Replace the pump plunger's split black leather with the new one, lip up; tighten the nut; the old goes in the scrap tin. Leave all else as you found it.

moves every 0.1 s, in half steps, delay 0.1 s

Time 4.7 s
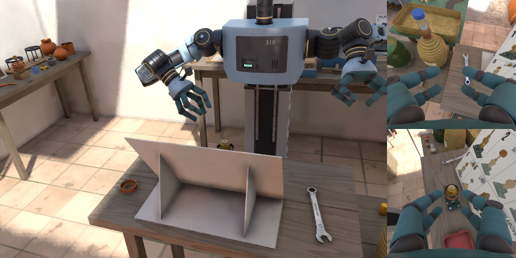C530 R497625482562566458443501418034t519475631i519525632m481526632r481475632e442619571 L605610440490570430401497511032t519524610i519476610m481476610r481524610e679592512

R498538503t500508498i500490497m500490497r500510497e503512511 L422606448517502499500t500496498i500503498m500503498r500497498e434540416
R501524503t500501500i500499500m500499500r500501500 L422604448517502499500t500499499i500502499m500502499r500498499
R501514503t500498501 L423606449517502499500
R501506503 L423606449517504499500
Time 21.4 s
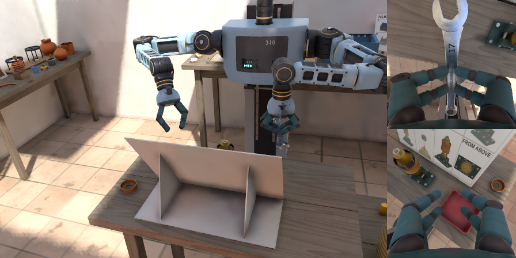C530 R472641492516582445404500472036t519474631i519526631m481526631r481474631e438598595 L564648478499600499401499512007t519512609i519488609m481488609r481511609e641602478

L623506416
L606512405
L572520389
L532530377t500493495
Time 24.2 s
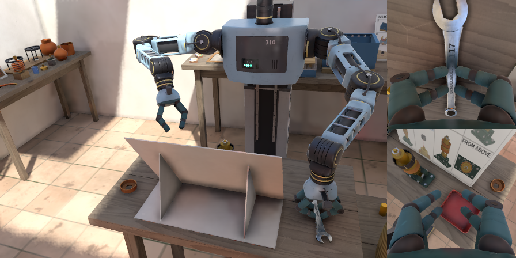C530 R472641492516582445404500472036t519474631i519526631m481526631r481474631e438598595 L576681417500600500401500513011t519514609i519486609m481487609r481513609e623611476

Lm500495500r500505500
hold
L502492501
L501482503
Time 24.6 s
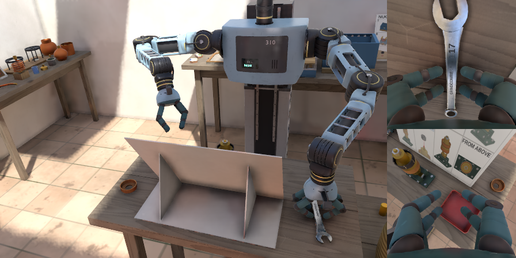C530 R472641492516582445404500472036t519474631i519526631m481526631r481474631e438598595 L576682417500600500401500513025t519521609i519479609m481479609r481521609e623612476

L501468503
L502452501
L503436502
L502418501
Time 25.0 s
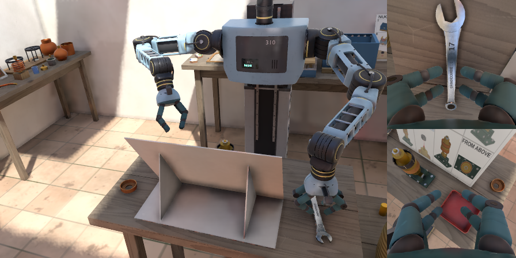C530 R472641492516582445404500472036t519474631i519526631m481526631r481474631e438598595 L576676417500600500401500513026t519521609i519479609m481479609r481521609e624610476

L501424503
L502446501
hold
hold
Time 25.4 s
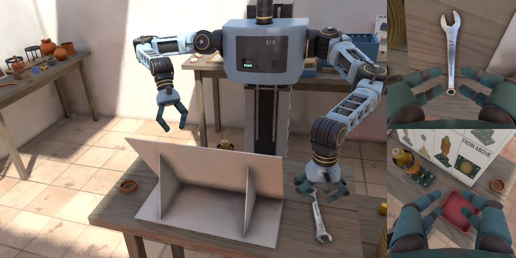C530 R472641492516582445404500472036t519474631i519526631m481526631r481474631e438597595 L576666417500600499401500513026t519521609i519479609m481479609r481521609e627605475

hold
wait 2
Lt500505507i500495507m500495507r500505507
Lt500518518i500481518m500481518r500519518
Lt500533521i500465521m500465521r500535521
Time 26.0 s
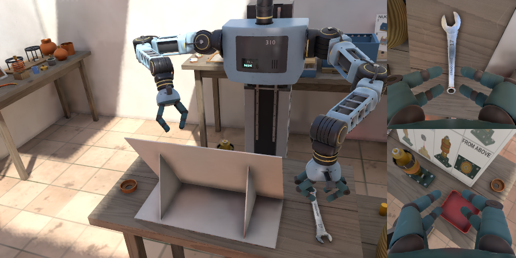C530 R472641492516582445404500472036t519474631i519526631m481526631r481474631e438597595 L576665417500600500401500513028t519522611i519478611m481478611r481522611e627605475

Lt500536513i500465515m500465515r500535515
Li500472505m500472505r500528505
Lt500513499
Lt500505500m500493500
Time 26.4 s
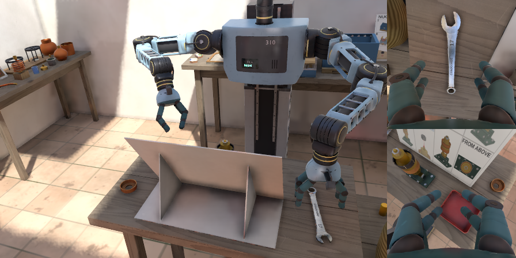C530 R472641492516582445404500472036t519474631i519526631m481526631r481474631e438598595 L576665417500600500401500513104t519561631i519441632m481441631r481559631e627605475

Lr500503500
L500496507500502500500t500494500i500507500m500507500r500493500
L499478529500516500500t500488500i500513500m500512500r500487500
L497458555500530500500t500489500i500512500m500511500r500488500
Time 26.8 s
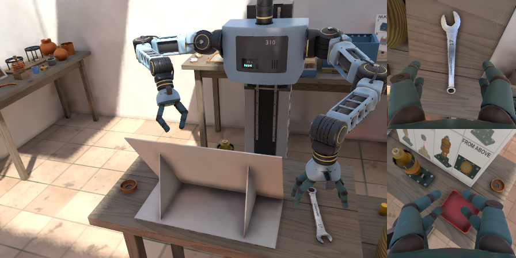C530 R472641492516582445404500472036t519474631i519526631m481526631r481474631e438598595 L576665418500600500401500514108t519562631i519438631m481438632r481562631e627605475

L496442572500542500500t500489500i500511500m500511500r500488500
L494436583500548500500t500489500i500512500m500511500r500488500
L495434586502550501500t500489500i500512500m500511500r500488500
L494434587503550499500t500489500i500512500m500511500r500488500
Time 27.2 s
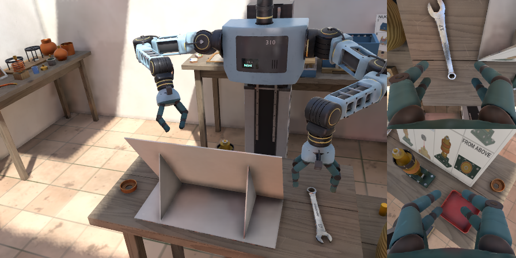C530 R472641492516582445404500472036t519474631i519526631m481526631r481474631e438597595 L575657428500600499406500535078t519547631i519453631m481452632r481547631e634603476

L494432587503552499500t500489500i500512500m500511500r500488500
L492432586503552499500t500489500i500512500m500511500r500488500
L487436583503552499500t500488500i500512500m500511500r500488500
L480442576503550499500t500488500i500512500m500512500r500488500
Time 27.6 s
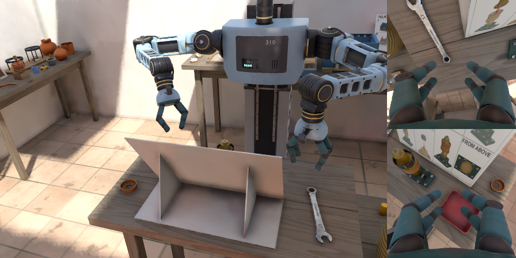C530 R472641492516582445404500472036t519474631i519526631m481526631r481474631e438598595 L574646442500600499420500559051t519533631i519467631m481464632r481533631e641599478

L468452569503552499500t500489500i500512500m500512500r500489500
L458462559503552499500t500494500i500506500m500511500r500494500
L447470550503552499500t500496500i500505500m500507500r500495500
L437478542502550501500t500496499i500504499m500504499r500496499
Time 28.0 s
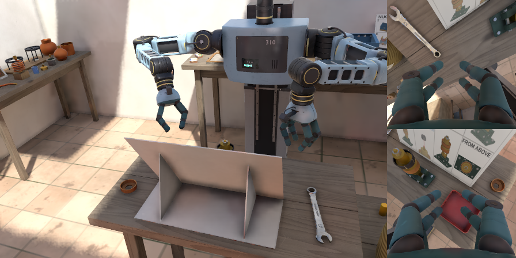C530 R472641492516582445404500472036t519474631i519526631m481526631r481474631e438598595 L568639452500600499439500580028t519522631i519478631m481477632r481522631e640597478

L427484535500550500500t500499500i500502500r500498500
L423490531500550500500
L420492529500552500500t500501500
L418494528500552500500
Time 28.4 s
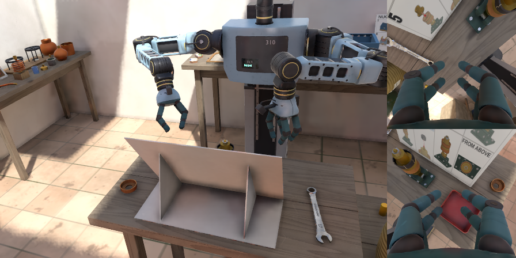C530 R472641492516582445404500472036t519474631i519526631m481526631r481474631e438598595 L557636457500600500464500593023t519520631i519480631m481480631r481520631e631596475

L418494528499550502500
L418494528501550503500
L418492528501550503500
L418492528499550502500
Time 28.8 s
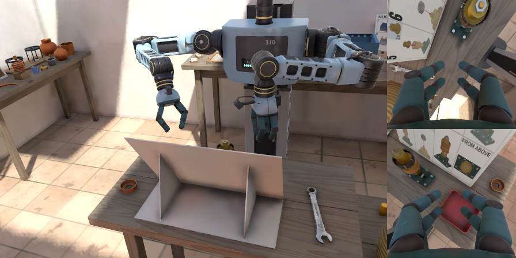C530 R472641492516582445404500472036t519474631i519526631m481526631r481474631e438598595 L543636461500600500491500600024t519520631i519480631m481480631r481520631e619595474

L419492526499550502500
L422494525499552502500
L430498523499552502500
L438502521499548502500
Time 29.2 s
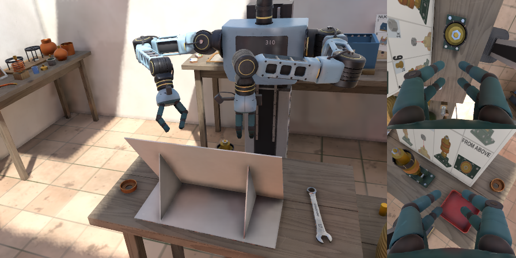C530 R472642492516582445404500472036t519474631i519526631m481526631r481474631e438598595 L530635465500600500519500598024t519520631i519480631m481480631r481520631e606593475

L446508519499536502500
L456514515499524502500
L470520510
L484522507
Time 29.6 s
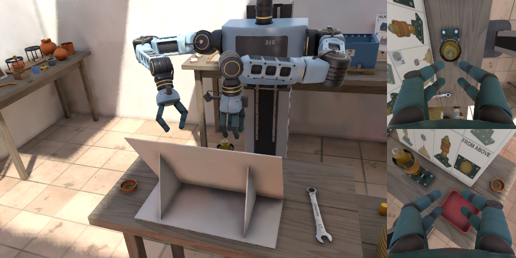C530 R472641492516582445404500472036t519474631i519526631m481526631r481474631e438598595 L521636468500600500538500592024t519520631i519480631m481480631r481520631e597593477

L495516504
hold
hold
hold
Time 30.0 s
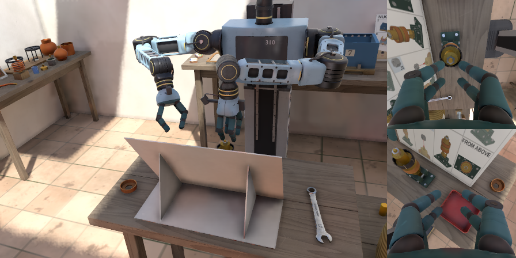C530 R472641492516582445404500472036t519474631i519526631m481526631r481474631e438598595 L519639468500600500539500592024t519520631i519480631m481480631r481520631e595594477

hold
hold
L504500500
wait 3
L503510499
L504522498500502500500
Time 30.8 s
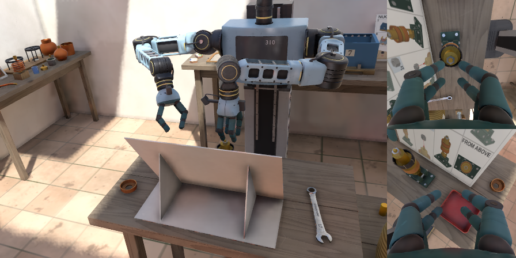C530 R472641492516582445404500472036t519474631i519526631m481526631r481474631e438598595 L520639468500600500539500592024t519520631i519480631m481480631r481520631e595594477

L504526498
L504524498
L503520499
L502516501
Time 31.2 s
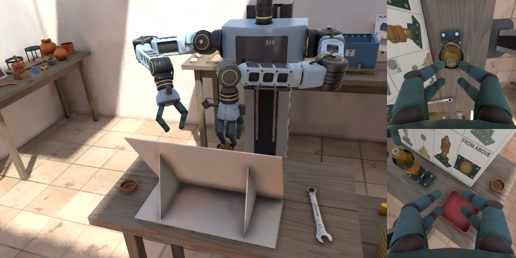C530 R472642492516582445404500472036t519474631i519526631m481526631r481474631e438598595 L520642468500600500540500592024t519520631i519480631m481480631r481520631e595596477

hold
hold
hold
hold
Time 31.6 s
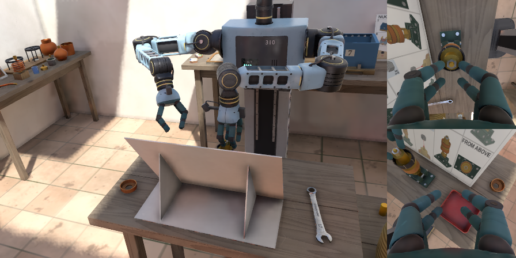C530 R472641492516582445404500472036t519474631i519526631m481526631r481474631e438598595 L520645467500600500540500592024t519520631i519480631m481480631r481520631e595597477

L503500502500496500500t500495500i500506500m500504500r500495500
L505498503500490500500
L505498503500484500500t500495500m500504500r500495500
L504498505500470500500i500504499r500496499
L504500512500436500500t500494498i500511496m500509497r500490496
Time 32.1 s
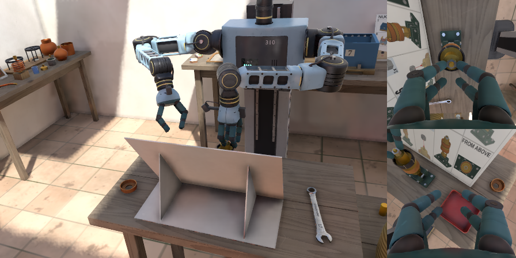C530 R472642492516582445404500472036t519474631i519526631m481526631r481474631e438598595 L520645468500600500536500593015t519516631i519484632m481483631r481516631e596597477

L503500518500400500500t500490495i500518492m500515494r500484493
L503498523500372500500t500493497i500512495m500509496r500491496
L497498524500360500500t500495498i500508497m500501500r500499500
L493498524500354500500i500509496r500501500
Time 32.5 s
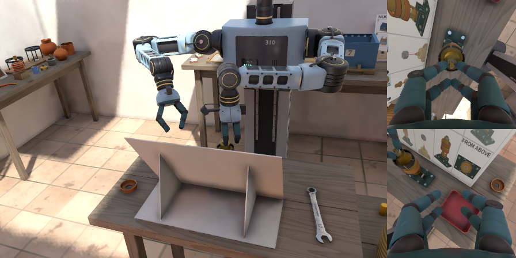C530 R472641492516582445404500472036t519474631i519526631m481526631r481474631e438598595 L520645470500600500492500600013t518515630i519486631m481493628r481505627e596597477

L489498522500352500500t500494498i500511496m500501500r500499500
L487498518500350500500m500502499r500498499
L483498513500350500500t500492498i500513496m500504499r500496499
L480498509500352500500i500512496r500497499
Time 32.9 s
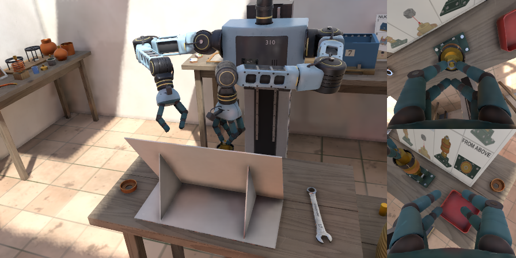C530 R472641492516582445404500472036t519474631i519526631m481526631r481474631e438598595 L518645473500600500423500563013t518515631i519486631m481492628r481506628e594598478

L481498505500352500500
L479500499500352500500t501494498i500510496m500501500r500499500
L480500495498350499500t501495498i500507497m500498500r500502501
L483500490498350499500t501497499i500505498m500496501r500504502
